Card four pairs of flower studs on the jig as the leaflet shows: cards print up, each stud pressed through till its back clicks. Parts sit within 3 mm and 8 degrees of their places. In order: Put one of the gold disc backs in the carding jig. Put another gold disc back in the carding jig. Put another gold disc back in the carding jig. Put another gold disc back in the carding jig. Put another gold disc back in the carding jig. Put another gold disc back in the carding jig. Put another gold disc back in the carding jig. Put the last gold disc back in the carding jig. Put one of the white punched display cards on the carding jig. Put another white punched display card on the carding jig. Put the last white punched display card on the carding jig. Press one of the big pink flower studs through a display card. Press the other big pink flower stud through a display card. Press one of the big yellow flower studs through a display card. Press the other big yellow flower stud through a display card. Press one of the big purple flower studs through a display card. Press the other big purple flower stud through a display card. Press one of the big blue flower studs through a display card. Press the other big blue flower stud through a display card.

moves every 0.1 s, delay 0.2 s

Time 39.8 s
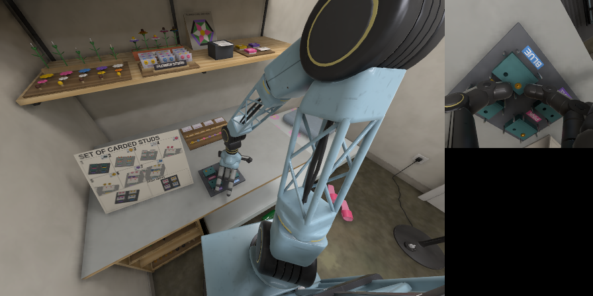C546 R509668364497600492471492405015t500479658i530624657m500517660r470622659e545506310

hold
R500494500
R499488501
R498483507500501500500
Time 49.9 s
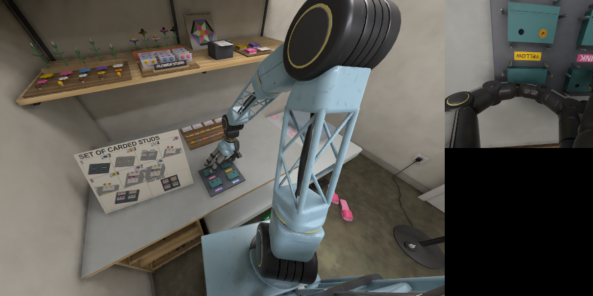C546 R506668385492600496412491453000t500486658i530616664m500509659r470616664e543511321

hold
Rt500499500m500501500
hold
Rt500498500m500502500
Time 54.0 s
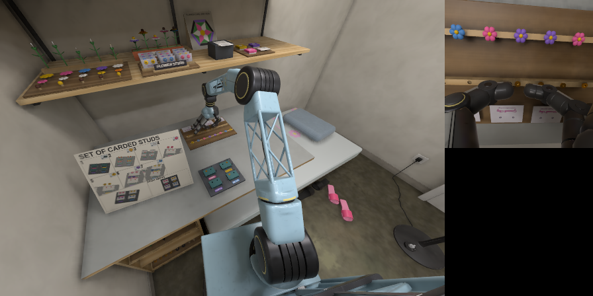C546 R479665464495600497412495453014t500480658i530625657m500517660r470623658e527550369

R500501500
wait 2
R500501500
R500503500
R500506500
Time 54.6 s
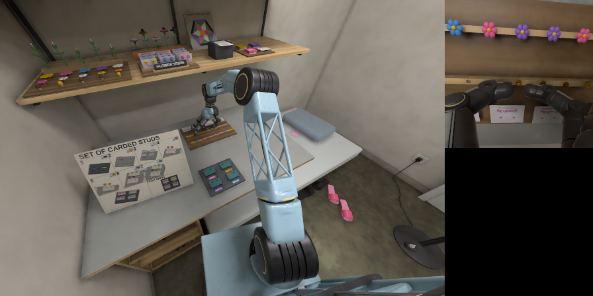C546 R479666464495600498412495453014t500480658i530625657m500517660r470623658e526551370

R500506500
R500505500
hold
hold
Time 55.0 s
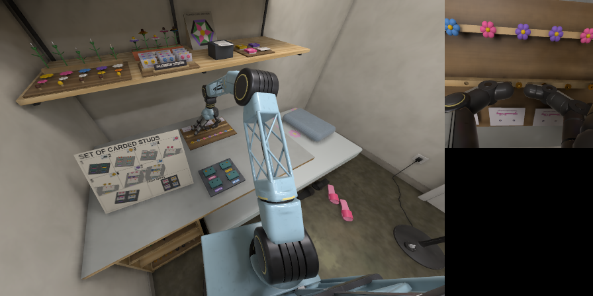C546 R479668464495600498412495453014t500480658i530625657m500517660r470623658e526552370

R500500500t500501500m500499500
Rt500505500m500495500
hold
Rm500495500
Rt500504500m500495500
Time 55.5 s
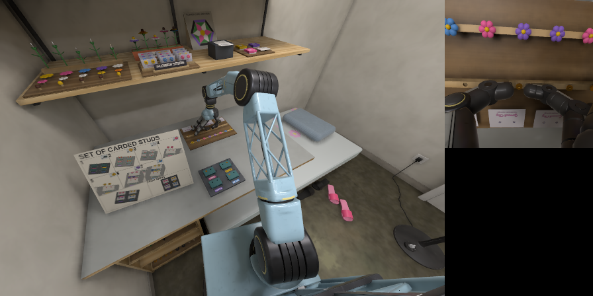C546 R479669464495600498412495453012t500481658i530625657m500516660r470623658e526553370

Rt500503500m500495500
Rt500504500m500499500
R500500500t500504500m500501500
Rt500500499i500498502m500498499r500500499
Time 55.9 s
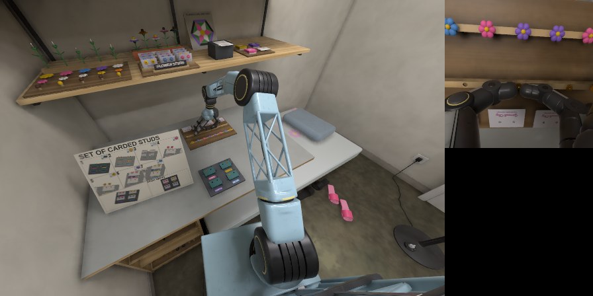C546 R479669464495600498412495453002t500486658i530625657m500511660r470623658e526552370

Ri500496504r500499501
Ri500495505r500498502
Ri500494505
Ri500497502r500499500
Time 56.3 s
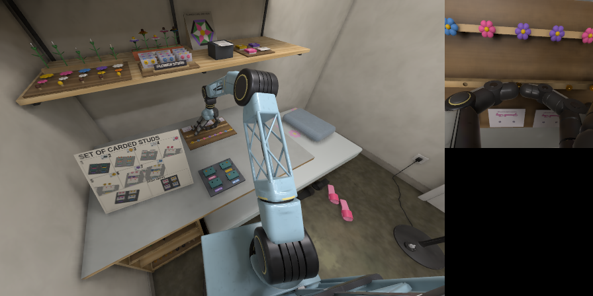C546 R479669464495600498412495453000t500487657i530623659m500511660r470620661e526553370

Ri500499500r500499501
Ri500498501
Ri500497502r500497503
R501499500r500499501
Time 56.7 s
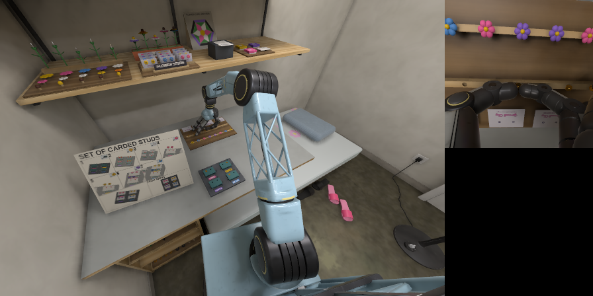C546 R478669464495600498412495453000t500486657i530618662m500510660r470619662e526553370

R501497500
R500494500
R500492499
R500491497
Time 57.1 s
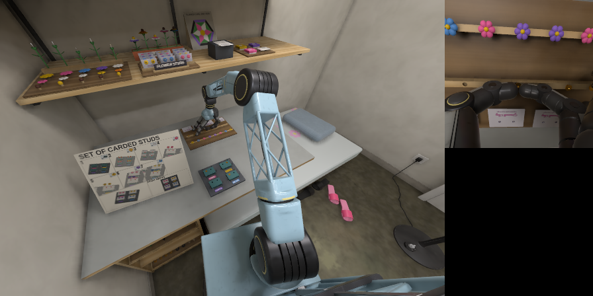C546 R479668464495600498412495453001t500486657i530616664m500510660r470619662e526552370

R502491493
R504492484
R507493474
R510494464
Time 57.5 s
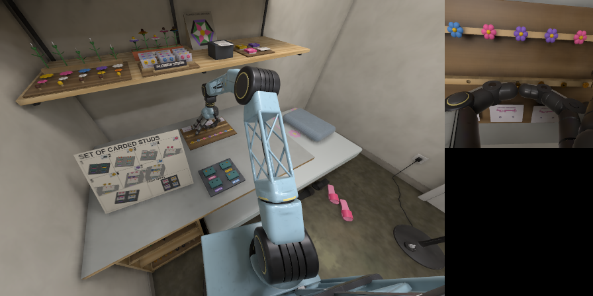C546 R479665462495600498412495453000t500486657i530615664m500510660r470619662e527548367

R512495457
R513497452
R513498450499500500500
R514499449
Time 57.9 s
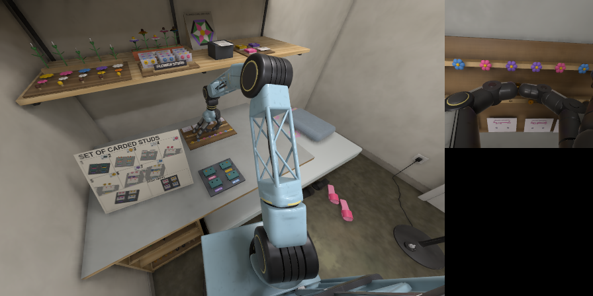C546 R483662446495600498412495453000t500486657i530615664m500510660r470619662e532535356

R514499448498500501500
R513499448
R513499449e505477467
R512499448t500501500
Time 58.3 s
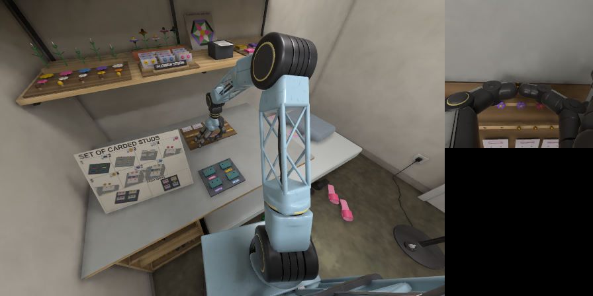C546 R488662426494600498412494453000t500486657i530615664m500510660r470619662e535525345

R511499448
R511499449499499500500
R511499448499499501500
R510498447
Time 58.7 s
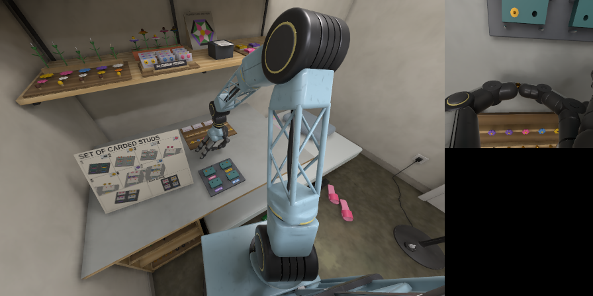C546 R493662404494600498412494453000t500486658i530615664m500510660r470619662e537515330

R508498448499499500500
R503498448
R498498448498499501500
R489497451498500501500
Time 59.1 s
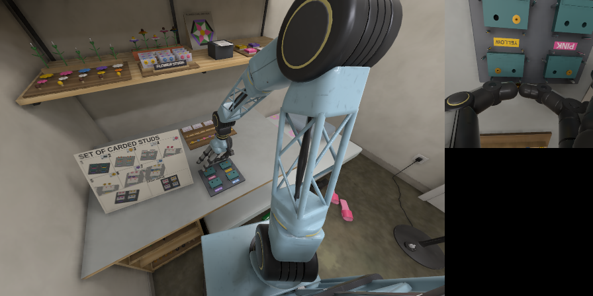C546 R497662381493600498413493452000t500486658i530615664m500510660r470619662e539508314

R481498457
R478499464499501500500
R481501472
R487506483499501501500
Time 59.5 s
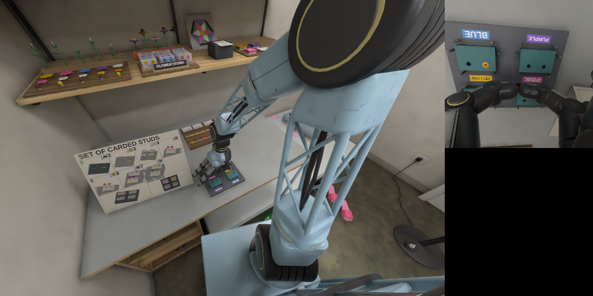C546 R492661361493600497413492452000t500486658i530615664m500510660r470619662e537503300

R493511491
R497511496
R499507499
R500503500
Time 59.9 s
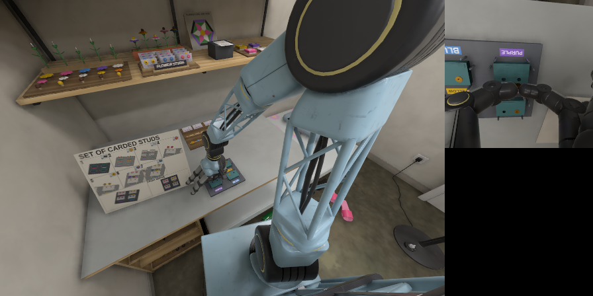C546 R487663352492600496412492453000t500486658i530615664m500510660r470619662e535503299

hold
R500500500
hold
hold
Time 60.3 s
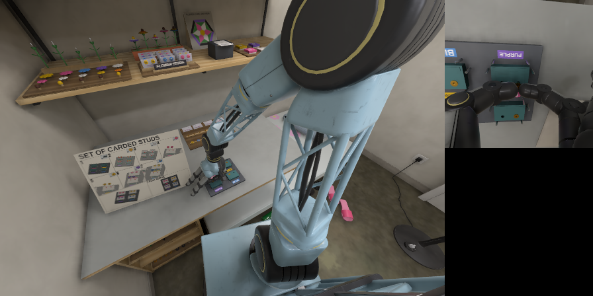C546 R486665352492600496412491453000t500486658i530615664m500510660r470619662e535504301

hold
R500501500
R499503501
R498504502
R499505502
R500505501
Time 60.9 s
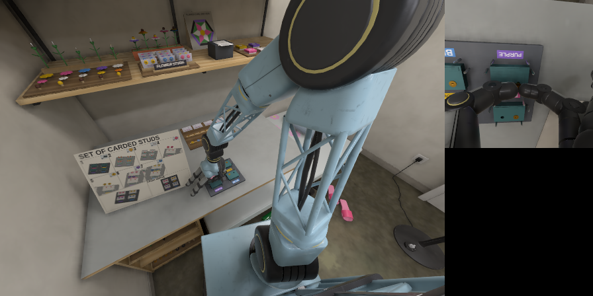C546 R486666352492600496412491453000t500486658i530615664m500510660r470619662e535504302

R500504500
R500502500
hold
hold
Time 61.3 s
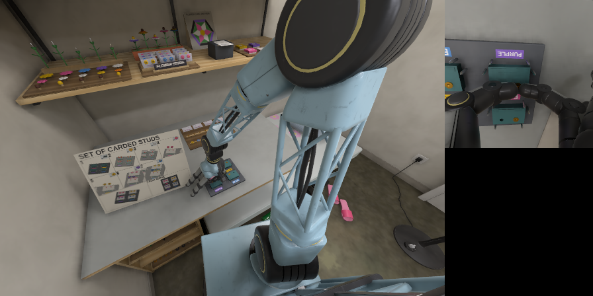C546 R486668352492600496412491453000t500486658i530615664m500510660r470619662e534505304

R500501500500500499500m500499500
Rm500499500
Rt500499500m500501500
Rt500498500
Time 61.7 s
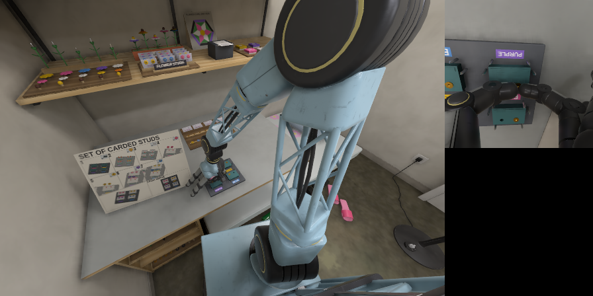C546 R486668352493600496412492453000t500487657i530615664m500510660r470619662e534505305

R500500500m500502499
Rt500497501m500502500
Rt500493501i500501500m500506500
Rt500492501i500505497m500506501r500503498
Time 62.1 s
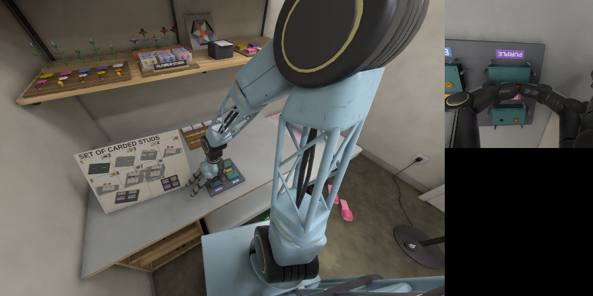C546 R486668352493600496412492453002t500486657i530615664m500511660r470619662e534505305

Rt500491501i500506495m500505500r500504496
Rt500493501i500506495r500504496
Rr500505496
Ri500503497r500503497
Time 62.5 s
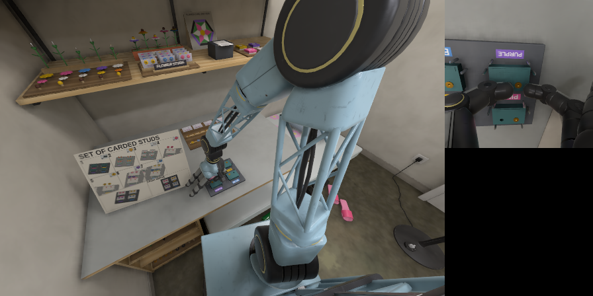C546 R486668352493600496412492453014t500479657i530620661m500517660r470620661e534505304

R500500500i500505496
R500499500r500505496
Rt500499502r500505496
R500499500t500501501i500504496
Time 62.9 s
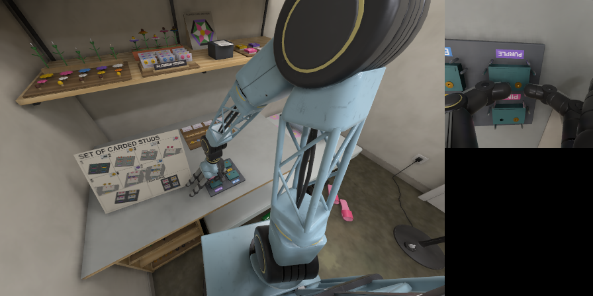C546 R486668352493600496412492453017t500476657i530621661m500517660r470619662e534505304

Rt500503500r500504496
Rr500502498
Rt500503499i500504496
R500497500
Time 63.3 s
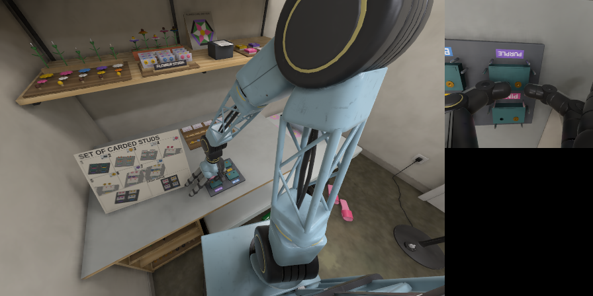C546 R486667352493600496412492453017t500477658i530622660m500517660r470624658e534504304

R500492500t500502500
R503487503
R508483509
R515486518
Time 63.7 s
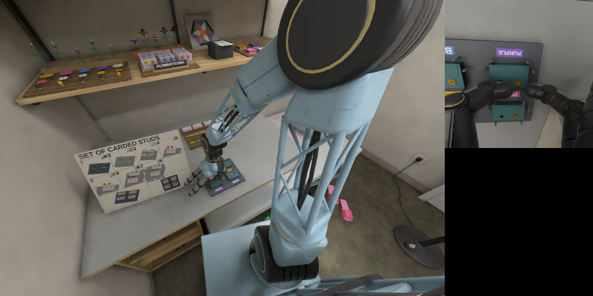C546 R486665352493600496412492453014t500479658i530622659m500517660r470625657e534504302

R523494528500499500500
R523501539
R518503546500499499500
R507503550
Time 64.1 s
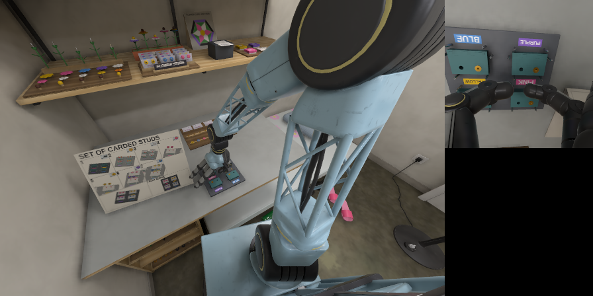C546 R493661362493600496413492452014t500480658i530622659m500517660r470625657e537503300

R497503551501501499500
R489502551501502499500
R485502550
R483501550501501499500
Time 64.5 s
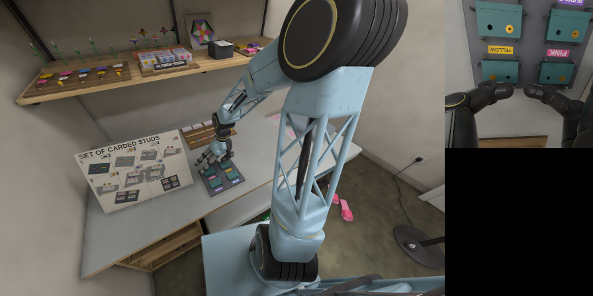C546 R494662386493600496412492453014t500480658i530622659m500517660r470625657e538510319

R482501550
R482500550
R482501550501501500500
R482500549
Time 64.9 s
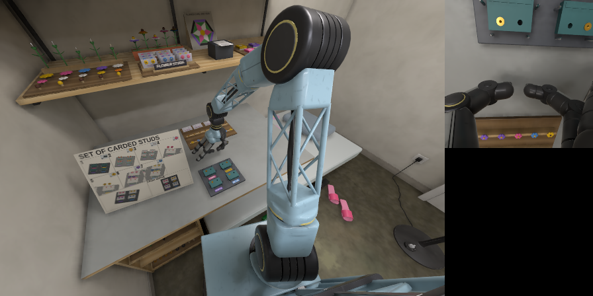C546 R488662405494600496412493454014t500480658i530622659m500517660r470625657e536516331

R481501549502500500500
R481500549
R482500550
R482501549501500499500
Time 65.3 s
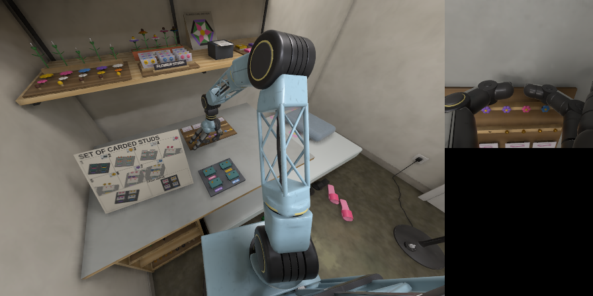C546 R481662426495600497411494454014t500480658i530622659m500517660r470625657e532526345

R483503547
R484504542
R487504536
R490504528
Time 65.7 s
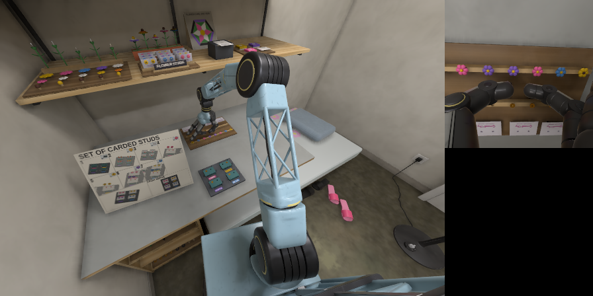C546 R473663449496600497411495454014t500480658i530622659m500517660r470625657e525542361

R492504520
R495504513
R498505507501499500500
R500504503
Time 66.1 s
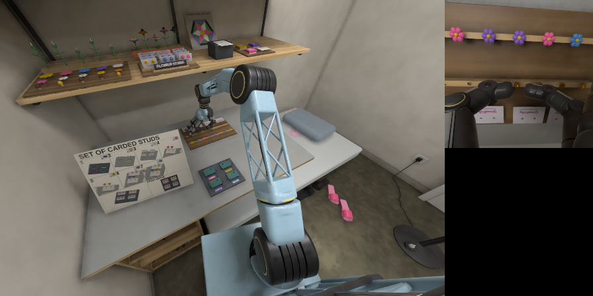C546 R469664458496600497411495454014t500480658i530622659m500517660r470625657e523548367

hold
hold
hold
R500502500
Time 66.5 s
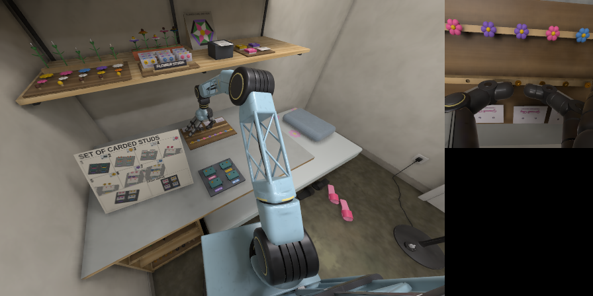C546 R469666459496600498412495453014t500480658i530622659m500517660r470625657e522550368

R500503500
R500505499
R500506499
R500505500
R500503500
